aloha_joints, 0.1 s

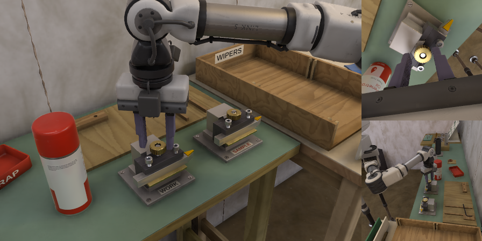R joints 70 95 -79 116 -81 97 -79, 665 -90 898, 1 0 -100, -81 -58 -1, 37. Torso joints 552. Base. Camera 291 246 1267, 57 -61 -55, -74 -67 -2
[1.229, 1.658, -1.387, 2.023, -1.414, 1.687, -1.381, 0.34, 0.552, 0.000, 0.000, 0.000]

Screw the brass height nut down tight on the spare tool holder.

[1.228, 1.637, -1.379, 2.028, -1.430, 1.705, -1.856, 0.34, 0.552, 0.000, 0.000, 0.000]
